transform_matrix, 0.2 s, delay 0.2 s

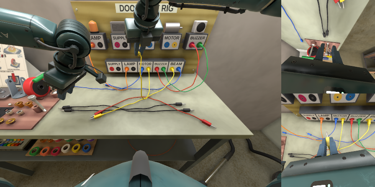R 524 7 215, 55 17 -82, 29 -96 0, 11. L 373 264 120, 9 57 -82, -99 16 0, 24. Base. Head 0 40. Camera 114 0 334, 77 0 -64, 0 -100 0
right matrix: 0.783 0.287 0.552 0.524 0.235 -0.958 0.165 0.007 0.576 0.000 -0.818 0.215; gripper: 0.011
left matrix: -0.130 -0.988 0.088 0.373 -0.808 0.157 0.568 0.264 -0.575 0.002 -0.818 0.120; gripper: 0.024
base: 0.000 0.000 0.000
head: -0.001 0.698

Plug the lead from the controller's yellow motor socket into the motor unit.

right matrix: 0.807 0.161 0.568 0.559 0.130 -0.987 0.094 -0.083 0.576 -0.002 -0.817 0.226; gripper: 0.000
left matrix: 0.064 -0.997 -0.049 0.363 -0.815 -0.080 0.574 0.205 -0.577 0.003 -0.817 0.101
head: -0.003 0.697
